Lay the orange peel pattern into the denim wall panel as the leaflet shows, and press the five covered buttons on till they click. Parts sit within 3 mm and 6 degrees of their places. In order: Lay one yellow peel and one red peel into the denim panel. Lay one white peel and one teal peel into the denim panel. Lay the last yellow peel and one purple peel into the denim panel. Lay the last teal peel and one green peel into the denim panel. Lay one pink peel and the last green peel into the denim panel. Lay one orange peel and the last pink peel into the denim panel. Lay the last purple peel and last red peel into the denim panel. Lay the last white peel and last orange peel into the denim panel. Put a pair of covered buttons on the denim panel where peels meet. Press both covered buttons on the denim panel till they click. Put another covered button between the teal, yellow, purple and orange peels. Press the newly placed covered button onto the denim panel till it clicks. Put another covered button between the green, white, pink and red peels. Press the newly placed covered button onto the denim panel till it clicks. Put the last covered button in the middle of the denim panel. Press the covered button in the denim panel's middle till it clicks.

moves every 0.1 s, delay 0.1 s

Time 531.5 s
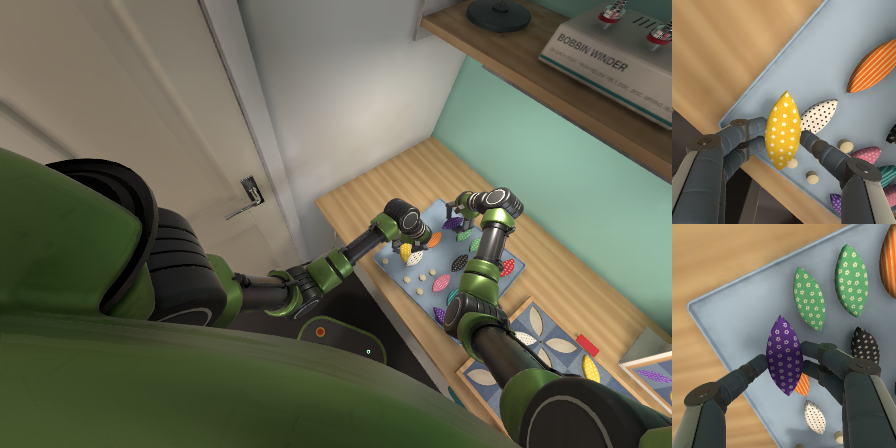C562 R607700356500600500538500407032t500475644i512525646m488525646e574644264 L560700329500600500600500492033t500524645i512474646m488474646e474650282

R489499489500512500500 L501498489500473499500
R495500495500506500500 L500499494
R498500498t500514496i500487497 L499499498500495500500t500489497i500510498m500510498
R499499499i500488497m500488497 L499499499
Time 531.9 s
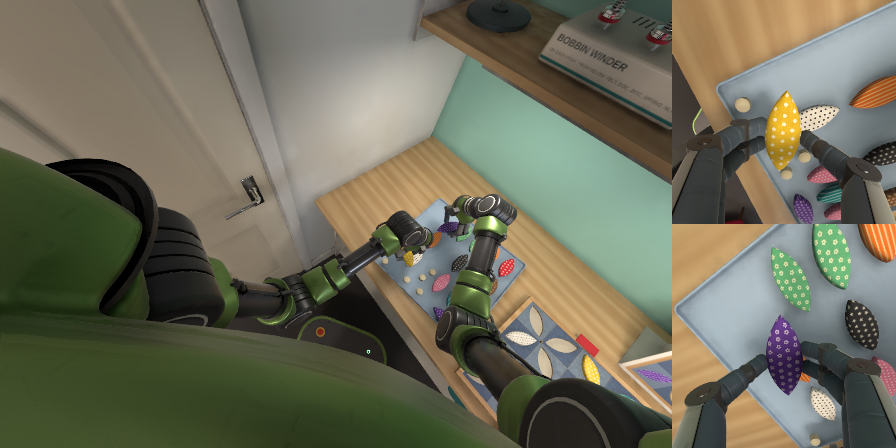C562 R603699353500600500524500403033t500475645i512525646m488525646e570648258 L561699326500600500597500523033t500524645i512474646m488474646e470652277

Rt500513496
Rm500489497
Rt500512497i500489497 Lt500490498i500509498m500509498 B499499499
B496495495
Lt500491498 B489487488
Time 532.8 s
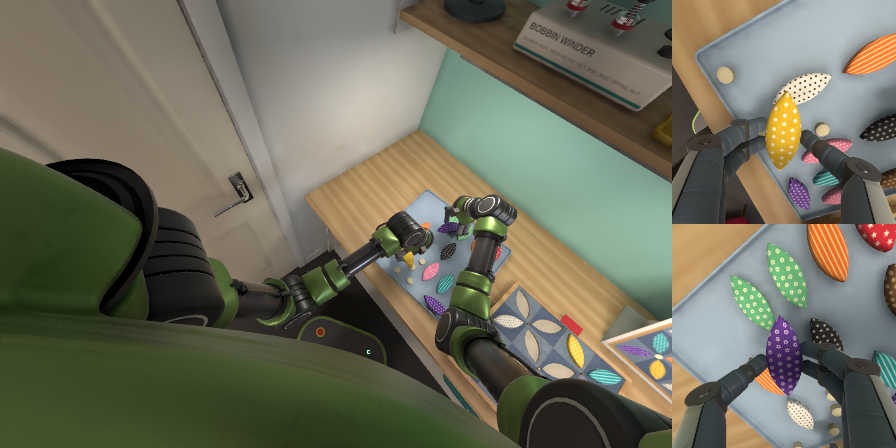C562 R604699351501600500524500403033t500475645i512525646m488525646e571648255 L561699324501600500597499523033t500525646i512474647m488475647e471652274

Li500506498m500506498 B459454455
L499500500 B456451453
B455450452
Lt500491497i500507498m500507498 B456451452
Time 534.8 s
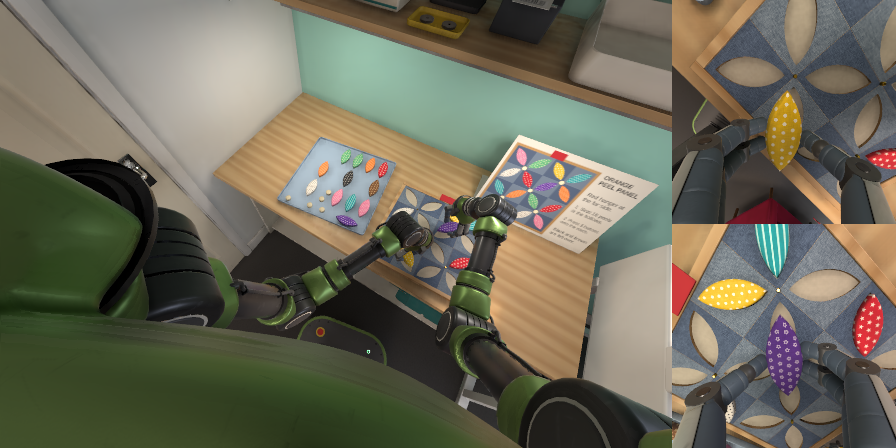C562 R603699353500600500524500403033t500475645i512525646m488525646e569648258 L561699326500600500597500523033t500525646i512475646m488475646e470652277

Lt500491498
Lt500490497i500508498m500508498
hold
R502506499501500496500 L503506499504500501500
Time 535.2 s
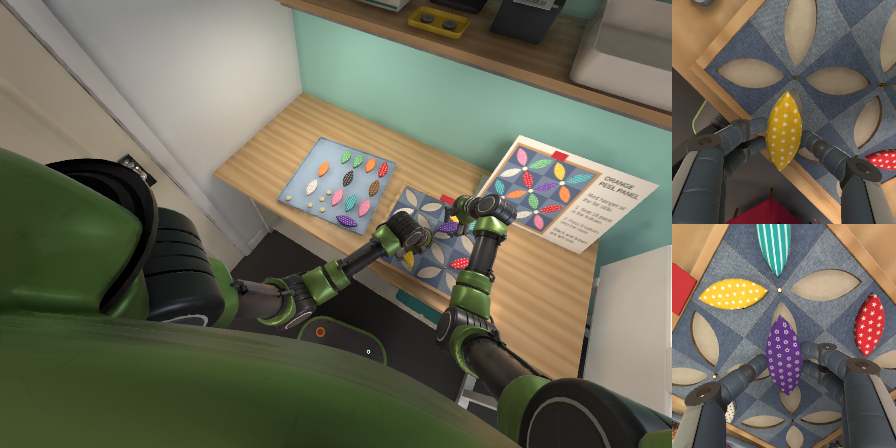C562 R603699352500600500524500403033t500475645i512525646m488525646e570648257 L561699326500600500597500523033t500525645i512475646m488475646e470652276

R506516501502500492500 L508516498508499502500
R507524501502500491500 L509524498509499502500
R505526501502500493500 L506527498507499502500
R503522499 L502523499
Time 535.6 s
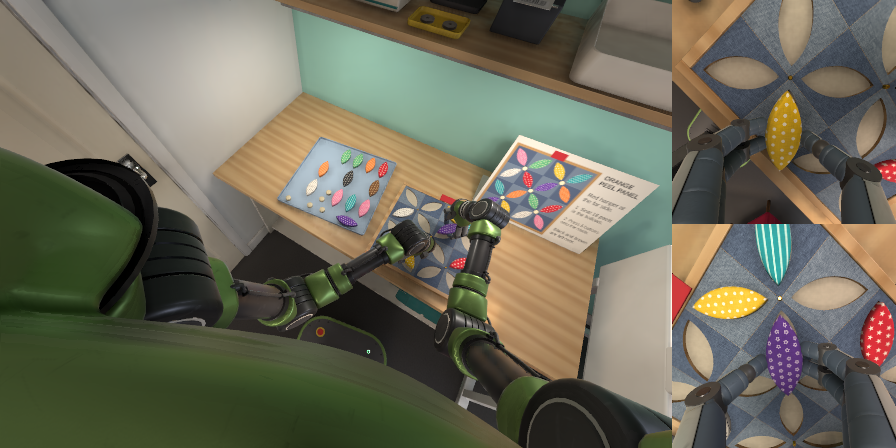C562 R606705353508600502524500403033t500475645i512525646m488525646e569649257 L563705326498600508597500524033t500525645i512475646m488475646e471652276

R500516499 L500517499502500500500
R499509499 L499510500
R499505500 L499505500
R498502499 L499502499
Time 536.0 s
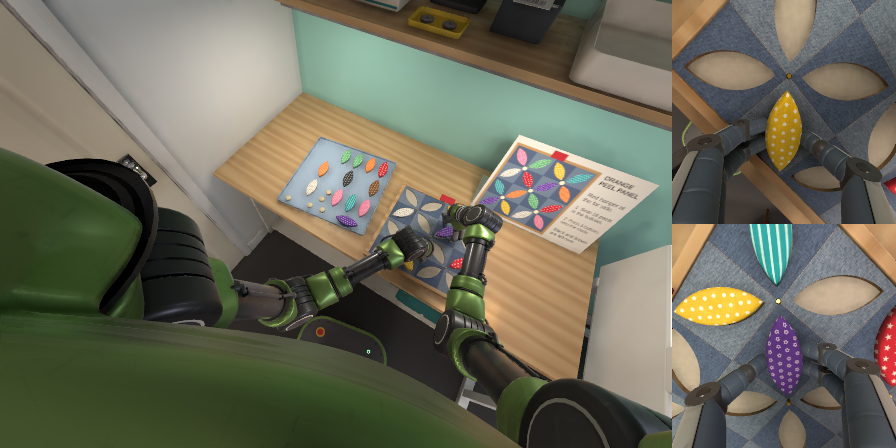C562 R606711353510599502524500403033t500475645i512525646m488525646e568649256 L564711326497599510597500524033t500525645i512475646m488475646e471652275

R497500499 L500500497
L500500496
R497499499
Rt500511497i500490497
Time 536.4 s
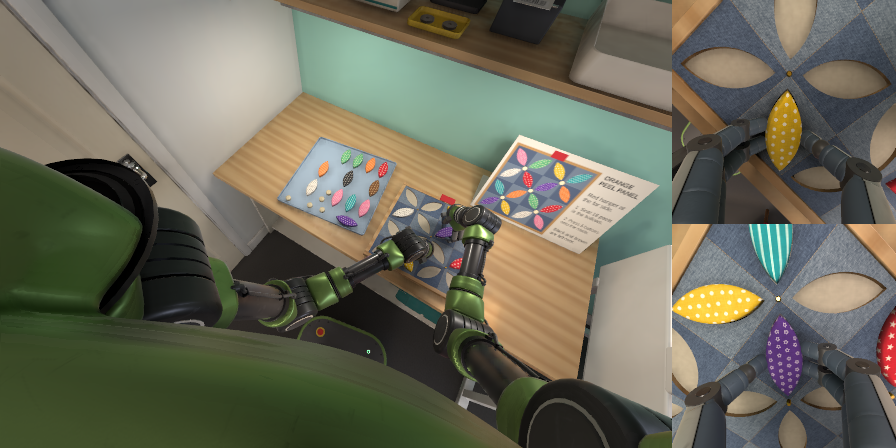C562 R606711353510599503524500403033t500475645i512525646m488525646e568649256 L564712325497599510597500524033t500525645i512475646m488475646e471652275

hold
hold
Rt500507498i500493498m500493498 Lt500493499i500505499m500505499
R499500499t500502500i500498500m500498500 L499500499t500498500i500501500m500501500
R499499499t500499500i500501500m500501500 L499499499t500501500i500499500m500499500
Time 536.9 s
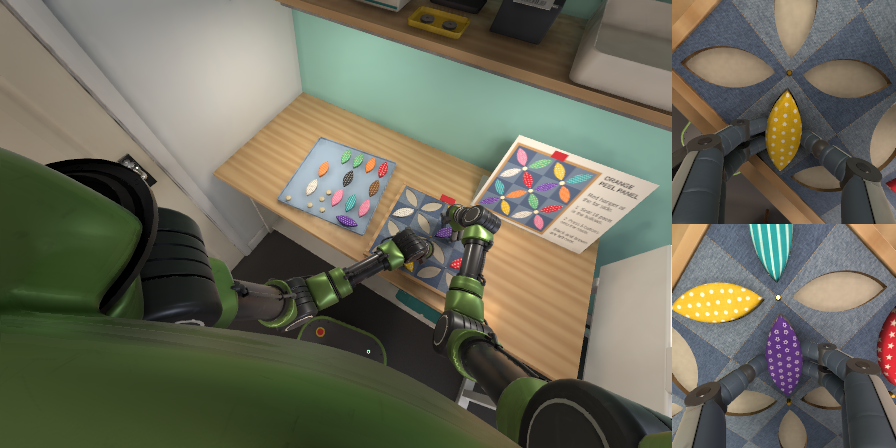C562 R605712353510599503524500403033t500474645i512525646m488525646e568649256 L564712325497599510597500524034t500525646i512475646m488475646e471652275

R499497499t500498500i500503500m500503500 L499498499t500502500i500497500m500497500
R499491499500500502500t500497500i500504500m500504500 L499491500498500499500t500503500i500496500m500496500
R498484501499499503500 L499484500496502499500t500503500m500496500
R492476510498492505500t500498500m500503500 L498476500495512499500t500504500m500498500
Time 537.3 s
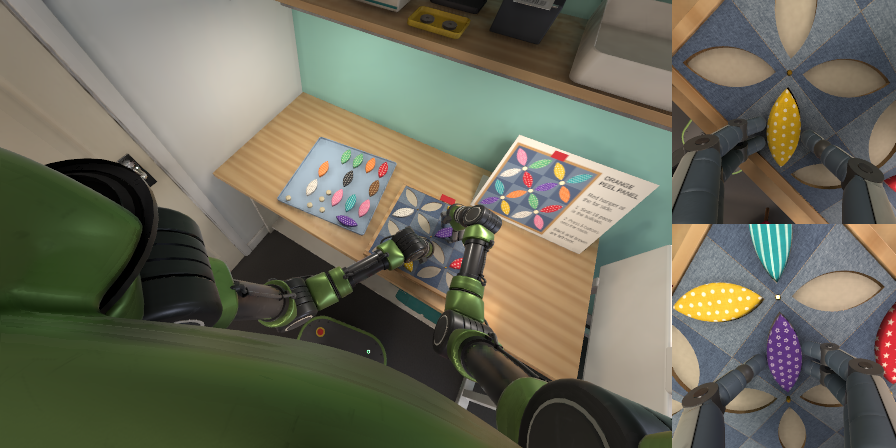C562 R605710353509600502524500403039t500471645i512528646m488528646e568649256 L564710325498600509597500524039t500528646i512471647m488472647e471652275

R483473521498485506500t500498500i500502500 L496473499494525500500m500499500
R474475533498477506500t500498500 L495476499494538500500
R467481539498472504500 L494481499495546500500
R464487543498470503500 L494488499497550500500
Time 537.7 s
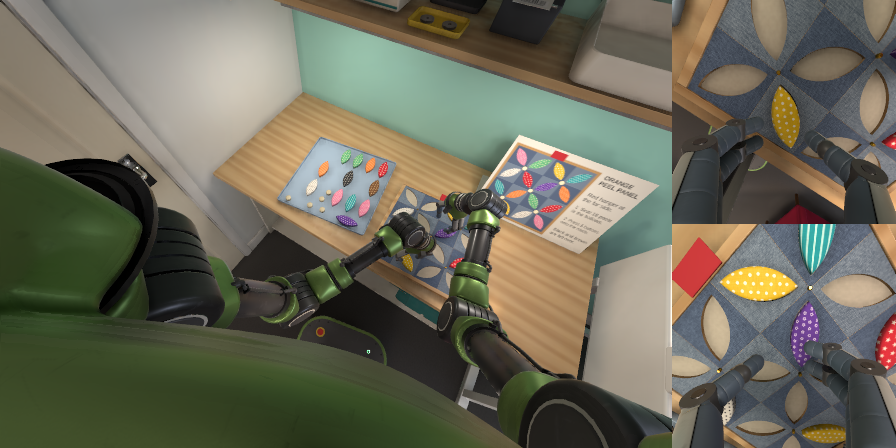C562 R599702361502600501543500410044t500469645i512530646m488530646e570646263 L563702325499600503600501493044t500531646i512470647m488470647e472651278

R464492541499470502500 L494492498498549500500m500499500
R471495532500477501500 L495496498498539500500
R480497520501484501500 L497498498499527500500
R490498510501492500500 L498499498
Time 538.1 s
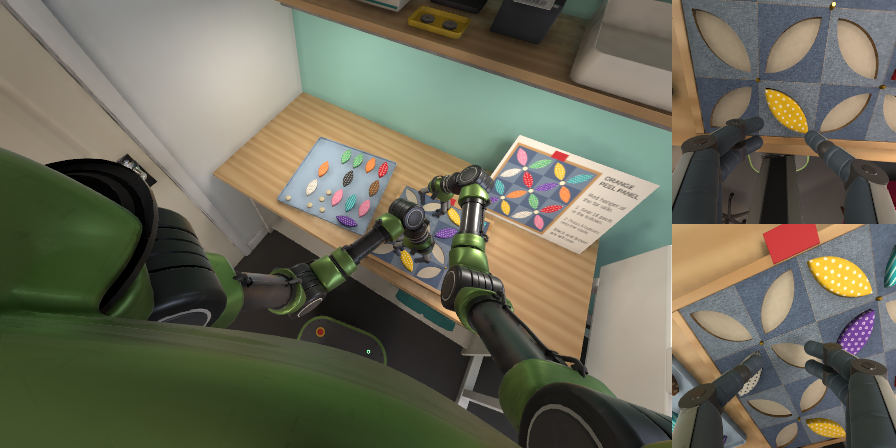C562 R588700374500600500570499428044t500469645i512530646m488530646e572637278 L561699324500600500582500442044t500531646i512470647m488470647e476649282

R496498503
hold
hold
hold
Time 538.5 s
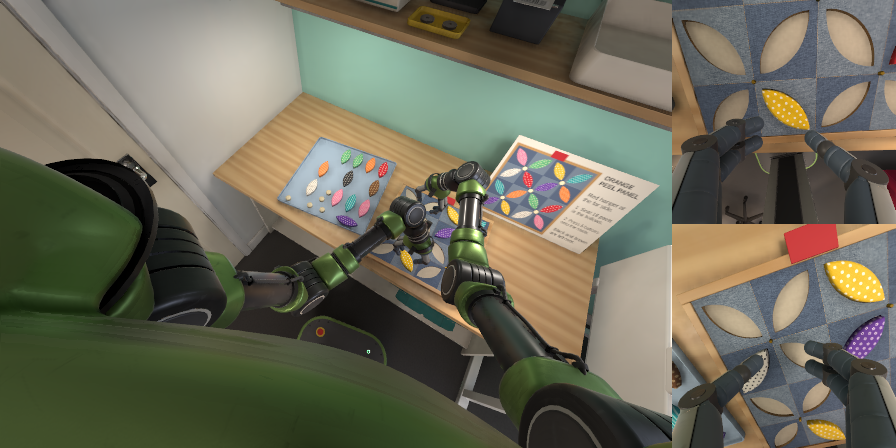C562 R586699376500600500573500432044t500469645i512530646m488530646e572634282 L561699324500600500577500436045t500531646i512470647m488469647e477649284

L499500500500501500500
hold
R500499499
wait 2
R500499499
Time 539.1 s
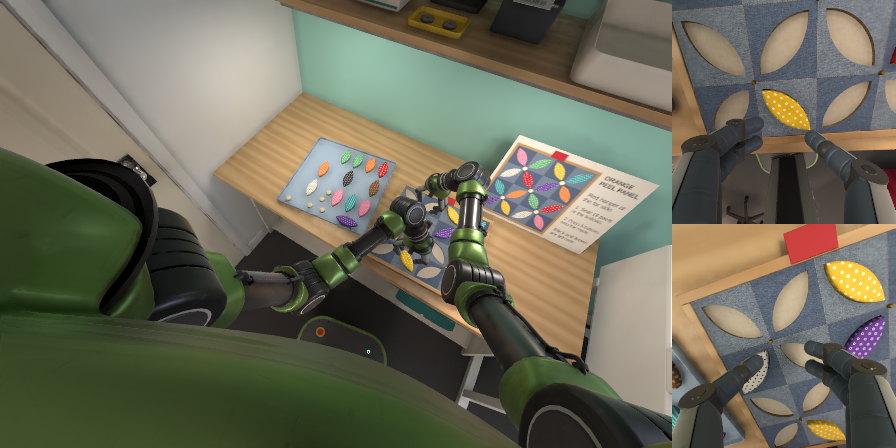C562 R586699376500600500573500432044t500469645i512530646m488530646e572634281 L561699324500600500576500435045t500531646i512470647m488469647e477649284

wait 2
B502501502
B510506508
B520513517
B530520525
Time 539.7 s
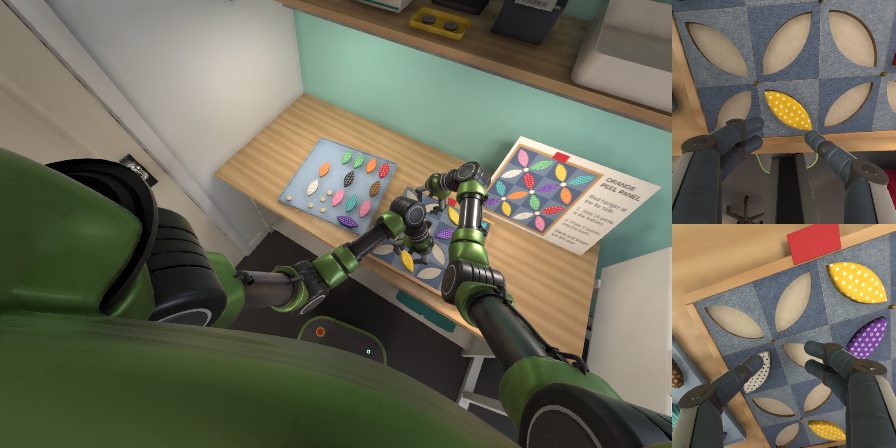C562 R586699377500600501573500432044t500469645i512530646m488530646e572634283 L561699325500600501576500435045t500531646i512470647m488469647e477649286

R497502505499500500500 B538525532
B544529538
B547531541
B548532542
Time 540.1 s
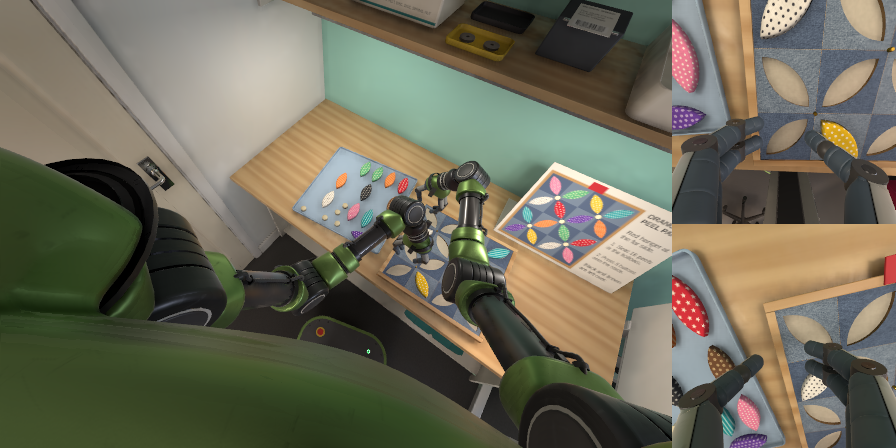C562 R586700376500600500573500432044t500469645i512530646m488530646e572634283 L561699325500600500576500435045t500531646i512470647m488469647e477649285

B547532541
B543529538
B537524532
B529519525
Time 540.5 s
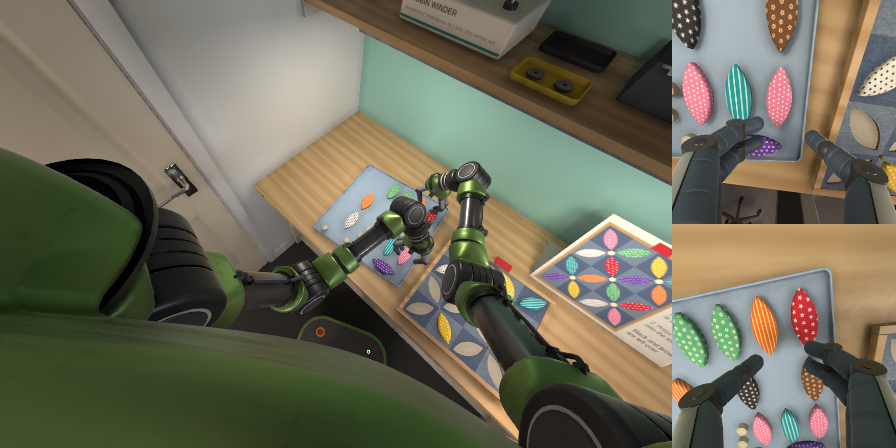C562 R587700375500600500573500432044t500469645i512530646m488530646e572634281 L561699323500600500576500435045t500531646i512470647m488469647e477649283

B520513517
B509506508
hold
hold
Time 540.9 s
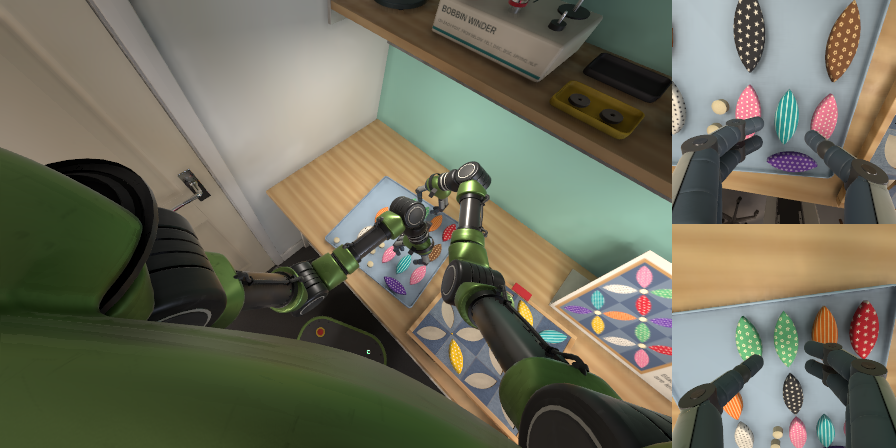C563 R587700374500600500573500432044t500469645i512530646m488530646e573634279 L561699322501600500576499435045t500531646i512470647m488469647e478649281

L501499498
hold
hold
hold
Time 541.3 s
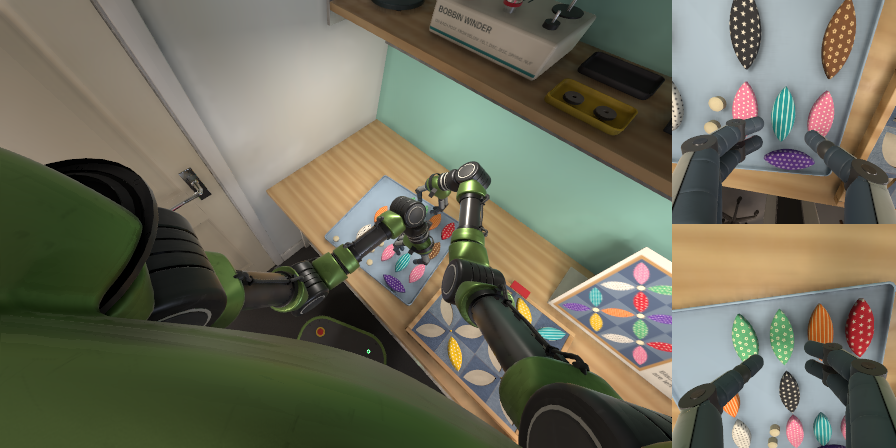C562 R587699376500600500573500432044t500469645i512530646m488530646e572634283 L561699324500600500576500435045t500531646i512470647m488469647e477649285

hold
hold
hold
hold
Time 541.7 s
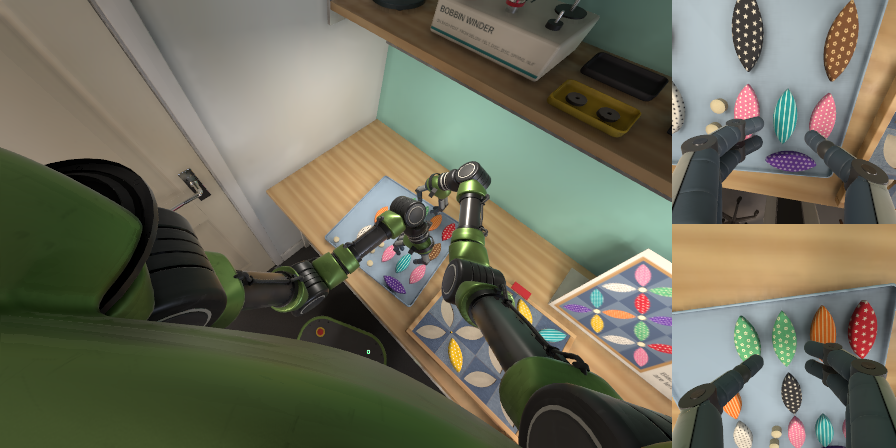C562 R587699376500600500573500432044t500469645i512530646m488530646e573634281 L561699324500600500576500435045t500531646i512470647m488469647e478649284

hold
R499512500 L499512499
R498524500 L499525497
R498533499500501500500 L498534496500501500500
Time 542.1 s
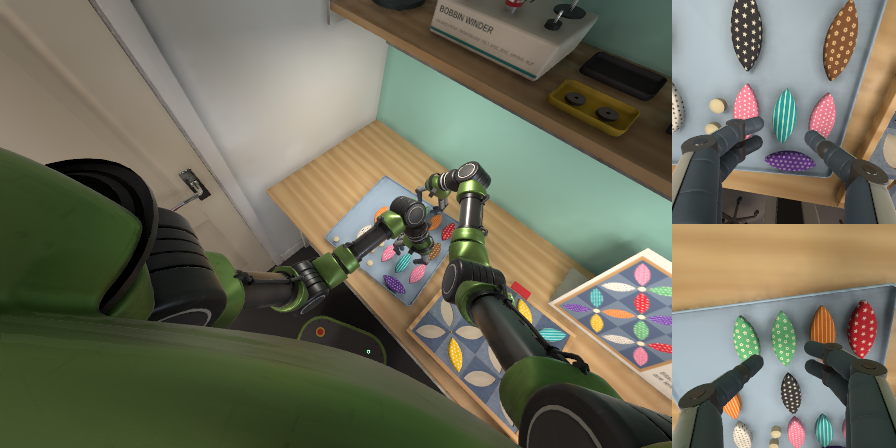C562 R587700376500600500573500432044t500469645i512530646m488530646e573634282 L561700324500600500576500435045t500531646i512470647m488469647e478649284

R499533499 L498533497
R499527498 L499527499
R499519499 L499519499
R499510499 L499511500
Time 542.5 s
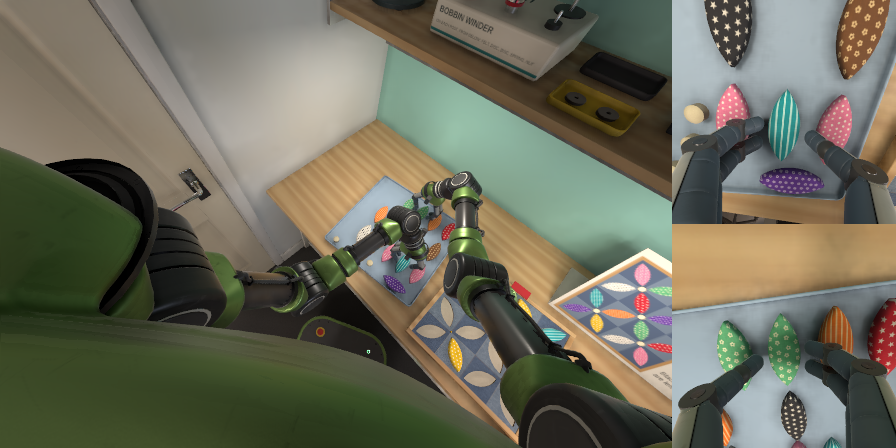C562 R586712376500600500573500431044t500469645i512530646m488530646e573632285 L561712323500600500576500435045t500531646i512470647m488469647e477649284

R499505499 L499505499
hold
hold
hold
